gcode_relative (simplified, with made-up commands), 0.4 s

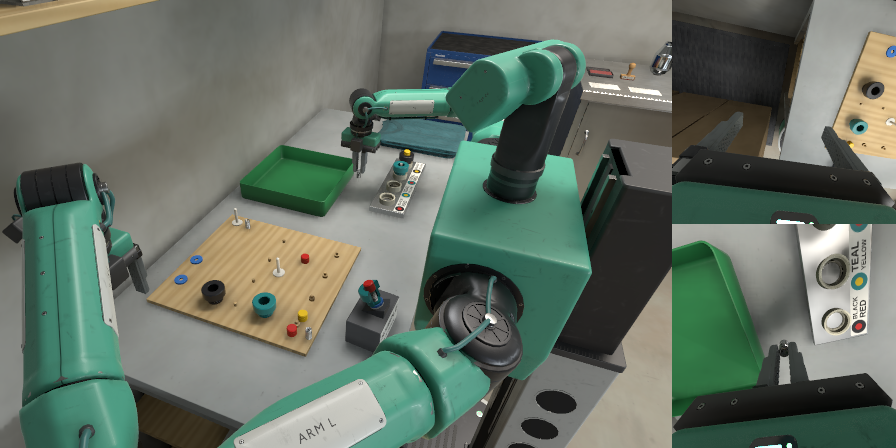R 447 -497 118, -1 0 -100, -100 6 1, 13. L 571 339 278, 1 0 -100, 0 -100 0, 110. Camera 118 619 767, 27 -75 -60, -94 -35 2

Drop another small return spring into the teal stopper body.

T1 G91 G1 X-49.7 Y-81.9 Z-0.5 A0.0 B0.0 C0.0 S8.4
